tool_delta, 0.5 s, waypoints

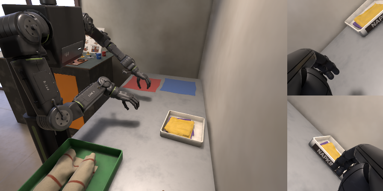R -50 484 756, 35 94 -1, 93 -35 -10, 43, tips 12 11 105, 17 67 105, 3 67 105, -10 67 102, -24 69 92. L 15 475 999, 18 98 -6, -93 18 32, 42, tips 13 -12 104, 18 -67 106, 4 -67 106, -11 -68 102, -23 -70 92. Base. Camera 1383, 1 48 88, 100 -3 0

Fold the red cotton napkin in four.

R545472507525494513501t500500500i500500500m500500500l500499500 L469520520495500500499t500500500m500500500r500500500 B500500500
